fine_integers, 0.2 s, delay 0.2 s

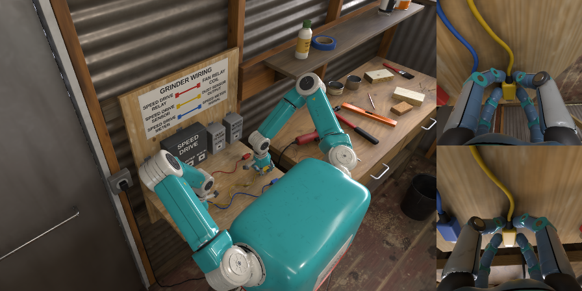R 359 -283 875, -2 -22 -98, 59 -79 17, 24, tips 0 -15 123, 16 0 123, 0 22 123, -22 0 123. L 377 120 875, 2 22 -98, -79 -59 -15, 24, tips 0 15 123, 15 0 123, 0 -23 124, -23 0 124. Base. Camera -213 553 1964, 52 -51 -68, -70 -72 -1
35913,-28330,87510,27927,8989,-1319,2356,0,-1502,12298,1573,0,12289,0,2194,12315,-2247,0,12334,37673,12025,87521,-26266,12976,1143,2417,0,1491,12333,1527,0,12347,0,-2266,12399,-2253,0,12387,0,0,0

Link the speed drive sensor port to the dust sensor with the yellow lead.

35993,-28370,87309,27912,8978,-1338,406,0,53,11315,-877,0,10729,0,-453,10866,388,0,10852,37689,12112,87308,-26254,12972,1168,392,0,-264,11233,-905,0,10770,0,574,10807,605,0,10804,6,0,-2
